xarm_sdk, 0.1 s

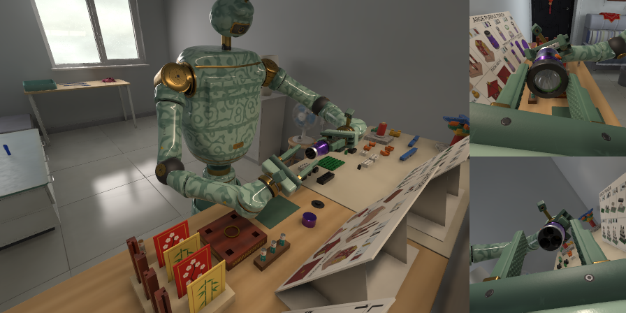R 523 -75 247, 15 90 40, 91 3 -41, 56. L 519 39 245, -1 -100 -2, -98 1 -19, 48. Base. Camera 824 -609 533, -67 59 -45, 66 76 1
right.set_servo_cartesian([523.3, -74.7, 247.0, -45.4, -55.0, -48.6])
right.set_gripper_position(434)
left.set_servo_cartesian([518.6, 38.6, 244.9, -96.3, -78.7, -174.3])
left.set_gripper_position(371)
base.move(0.0, 0.0, 0.0)

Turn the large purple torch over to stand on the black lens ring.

right.set_servo_cartesian([523.4, -74.9, 247.0, -45.3, -55.0, -48.6])
left.set_servo_cartesian([519.5, 38.7, 246.7, -91.4, -79.6, -178.8])
left.set_gripper_position(291)
